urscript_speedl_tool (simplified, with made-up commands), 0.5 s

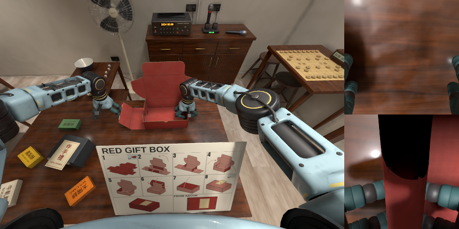R 77 612 454, 0 100 1, -100 0 -6, 4, tips 19 -10 107, 19 10 107, -19 10 107, -19 -10 107. L -336 561 427, -10 100 0, -99 -10 -6, 112, tips 18 66 131, 19 -64 132, -19 -64 132, -19 66 131. Base. Head 0 53. Camera 607, 0 79 61, 100 0 0

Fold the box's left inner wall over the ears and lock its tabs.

right: speedl(in_tool([0.000, 0.000, 0.000, 0.00, 0.00, 0.00]), a=5)
right: rq_move(255)
right: set_thumb([0.000, 0.000, 0.000])
right: set_index([0.000, 0.000, 0.000])
right: set_middle([0.000, 0.000, 0.000])
right: set_ring([0.000, 0.000, 0.000])
left: speedl(in_tool([-0.001, -0.054, 0.020, -0.17, 0.00, 0.00]), a=5)
left: rq_move(0)
left: set_thumb([0.000, 0.000, 0.000])
left: set_index([0.000, -0.002, -0.002])
left: set_middle([0.000, 0.000, 0.000])
left: set_ring([0.000, 0.000, 0.000])
set_base([0.000, 0.000, 0.000])
set_head([0.00, 0.00])
